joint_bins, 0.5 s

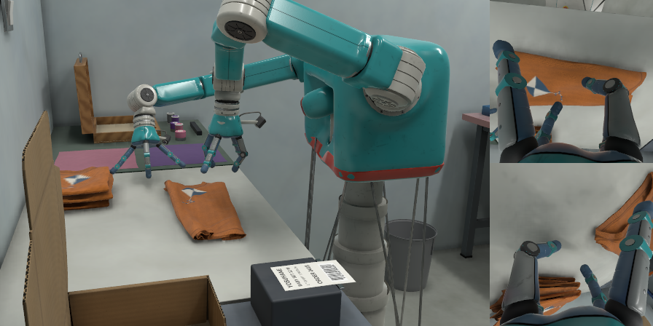R joints 67 39 -59 64 100 -75 -64, 563 -152 38, -7 48 -88, -7 87 48, 45, tips 0 -29 123, 96 0 109, 0 29 123, -95 0 110. L joints 116 32 -105 112 -77 57 -117, 367 41 111, 6 1 -100, -85 53 -5, 46, tips 0 29 123, 93 0 111, 0 -30 123, -95 0 110. Torso joints 385. Base. Camera 443 1283 484, -10 -95 -28, -99 10 0

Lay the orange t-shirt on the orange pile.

133 129 125 135 124 125 137 91 128 128 128 128 128 128 128 128 128 127 128 127 102 125 158 124 107 157 133 93 128 128 128 128 128 128 128 128 128 128 128 128 128 128 128 128
